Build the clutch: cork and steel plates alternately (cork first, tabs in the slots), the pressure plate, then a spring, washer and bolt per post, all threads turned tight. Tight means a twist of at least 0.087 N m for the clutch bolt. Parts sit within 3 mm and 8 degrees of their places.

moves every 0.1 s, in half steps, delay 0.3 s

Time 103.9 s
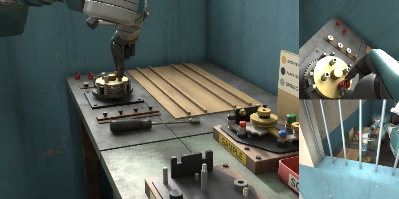C519 R475579554498600506471493595007t515531624i516560625m507545563r490543556l478542551e482515450

R496506501
hold
R497500500
hold
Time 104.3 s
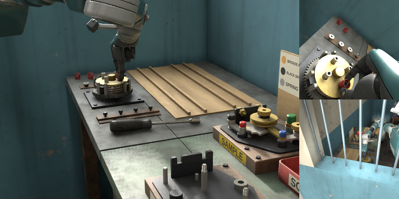C519 R475581554498600506471493595006t515531625i516560626m507545563r490543556l478542551e482515450

Rt501508498i501493498
Rt501503499i501497499
Rt500499500i500501500
hold
Rt500498500i500501500
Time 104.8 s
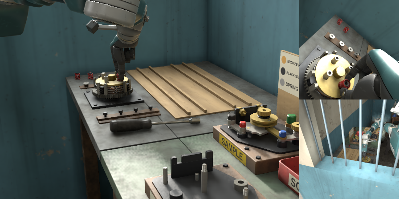C519 R475581554498600506471493595007t515531624i516560626m507545563r490543556l478542551e482515450

Rt500498500i499502500
Rt500495500i499505500m500500501r500500501
Ri499507500m500500502r500497503l500500503
Ri500505500m500499507r500498506l501498505
